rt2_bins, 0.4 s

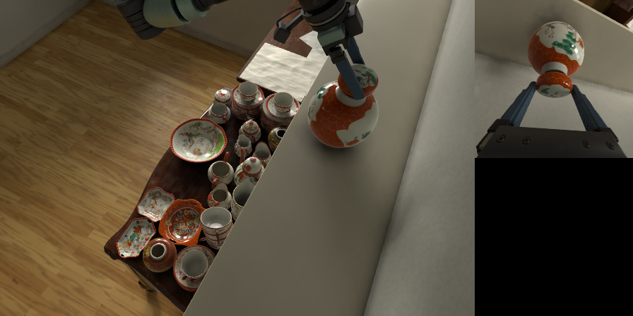R 646 -136 762, 59 16 -79, -27 96 0, 71. Camera 641 -655 1191, -22 49 -84, 89 46 4

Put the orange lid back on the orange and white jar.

0 128 129 127 128 128 128 68
